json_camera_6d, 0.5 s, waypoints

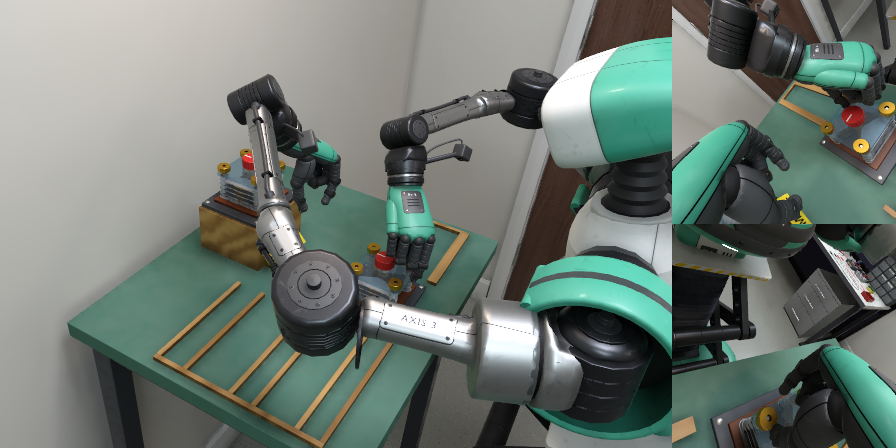R 125 70 1018, -9 82 57, 17 57 -80, 19, tips 8 22 124, 15 69 126, 6 43 74, -10 40 66, -21 39 59. L -35 -38 1008, -8 82 56, -79 30 -54, 16, tips 14 -25 124, 16 -69 126, 6 -43 74, -10 -40 66, -21 -39 60. Base. Camera 709, 8 -82 -57
{"right": {"position": [0.125, 0.070, 1.018], "rotation": [0.981, -0.023, 0.195, 0.173, 0.572, -0.802], "gripper": 0.019, "thumb": [0.008, 0.022, 0.124], "index": [0.015, 0.069, 0.126], "middle": [0.006, 0.043, 0.074], "ring": [-0.010, 0.040, 0.066], "little": [-0.021, 0.039, 0.059]}, "left": {"position": [-0.035, -0.038, 1.008], "rotation": [0.614, 0.485, -0.623, -0.786, 0.298, -0.542], "gripper": 0.016, "thumb": [0.014, -0.025, 0.124], "index": [0.016, -0.069, 0.126], "middle": [0.006, -0.043, 0.074], "ring": [-0.010, -0.040, 0.066], "little": [-0.021, -0.039, 0.060]}, "base": [0.000, 0.000, 0.000]}

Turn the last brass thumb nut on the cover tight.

{"right": {"position": [0.138, 0.052, 1.048], "rotation": [0.981, -0.028, 0.192, 0.173, 0.569, -0.804], "gripper": 0.015, "thumb": [0.016, 0.025, 0.125], "index": [0.015, 0.068, 0.125], "middle": [0.006, 0.043, 0.074], "ring": [-0.010, 0.040, 0.066], "little": [-0.021, 0.039, 0.059]}, "left": {"position": [-0.035, -0.038, 1.009], "rotation": [0.614, 0.485, -0.623, -0.786, 0.297, -0.543], "gripper": 0.016, "thumb": [0.014, -0.025, 0.123], "index": [0.015, -0.069, 0.126], "middle": [0.006, -0.043, 0.074], "ring": [-0.010, -0.040, 0.066], "little": [-0.021, -0.039, 0.060]}, "base": [0.000, 0.000, 0.000]}
